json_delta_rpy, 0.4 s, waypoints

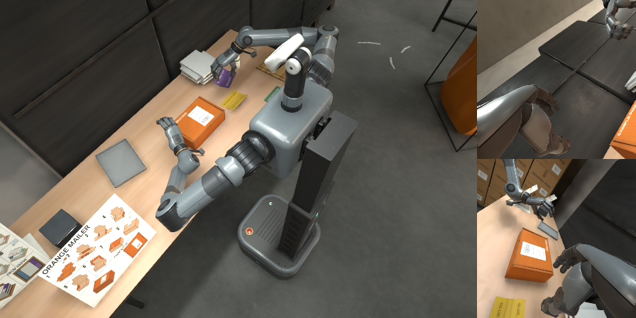R 540 -218 1099, 7 15 -99, 44 88 17, 62, tips 17 8 124, 27 86 125, 6 87 124, -16 87 121. L 559 173 1082, 89 -13 -43, -37 33 -87, 52, tips 17 -12 123, 27 -81 124, 6 -81 125, -16 -81 121. Base. Camera -260 629 2237, 34 -39 -86, -79 -61 -4

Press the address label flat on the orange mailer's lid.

{"done": true}
